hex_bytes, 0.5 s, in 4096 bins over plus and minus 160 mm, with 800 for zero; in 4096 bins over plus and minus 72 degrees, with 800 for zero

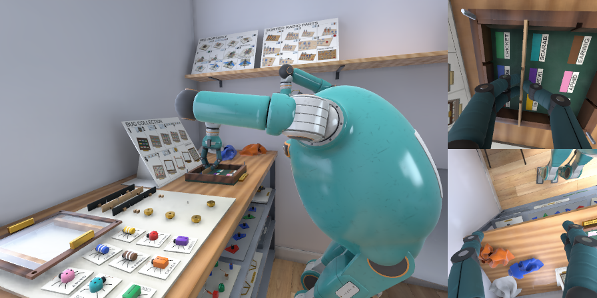R 323 53 1183, 0 100 0, -52 0 -86, 126, tips 0 -75 146, 12 74 147, -12 74 147. L -68 255 982, -10 99 5, 94 11 -33, 0, tips 0 8 145, 12 -8 146, -12 -8 146. Base. Camera 299, -1 17 98, 100 3 0

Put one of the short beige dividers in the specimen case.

8008008008008008000008008008008008008008008008008018138988027FD800FFF800800800800800800800800800800800800
